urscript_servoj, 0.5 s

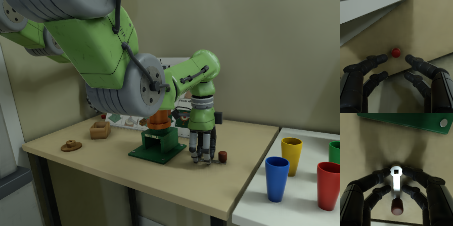R joints 4 -33 54 72 143 114 135, 390 -219 815, 0 0 -100, 100 6 0, 19, tips 18 -17 147, 18 18 147, -18 17 147, -18 -18 146. L joints 13 36 17 31 22 -93 -21, 648 351 849, 9 12 -99, -80 60 0, 30, tips 18 23 147, 18 -23 146, -18 -23 147, -18 23 147. Torso joints 785. Base. Camera -251 -428 1160, 86 41 -30, 42 -91 -6
servoj([0.0711, -0.5829, 0.9463, 1.2642, 2.4892, 1.9840, 2.3527]) # right
rq_move(216) # right
set_thumb([0.018, -0.017, 0.147]) # right
set_index([0.018, 0.018, 0.147]) # right
set_middle([-0.018, 0.017, 0.147]) # right
set_ring([-0.018, -0.018, 0.146]) # right
servoj([0.2219, 0.6297, 0.2987, 0.5488, 0.3829, -1.6213, -0.3592]) # left
rq_move(195) # left
set_thumb([0.018, 0.023, 0.147]) # left
set_index([0.018, -0.023, 0.146]) # left
set_middle([-0.018, -0.023, 0.147]) # left
set_ring([-0.018, 0.023, 0.147]) # left
set_torso([0.785])
set_base([0.000, 0.000, 0.0000])

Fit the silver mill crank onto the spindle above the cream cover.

servoj([0.0706, -0.5844, 0.9473, 1.2659, 2.4890, 1.9844, 2.3526]) # right
set_thumb([0.018, -0.018, 0.147]) # right
set_index([0.018, 0.017, 0.147]) # right
set_middle([-0.018, 0.008, 0.147]) # right
set_ring([-0.018, -0.011, 0.146]) # right
set_index([0.018, -0.023, 0.147]) # left
set_base([0.000, 0.000, 0.0002])
